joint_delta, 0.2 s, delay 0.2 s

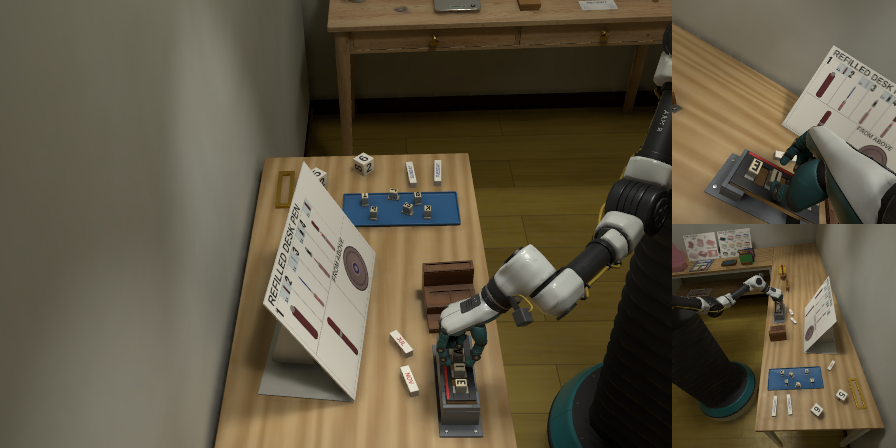R joints 38 -14 56 -37 -63 58, 655 -147 108, 14 11 -98, 75 -66 4, 13, tips 15 27 124, 15 67 125, 6 43 71, -10 41 63, -22 40 56. Torso joints 416. Base. Camera 1350 467 1237, -44 -62 -65, -79 62 -5

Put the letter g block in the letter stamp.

R538578491573505488507t500495500i500504500m500500503r500500502l501500503 B500500500
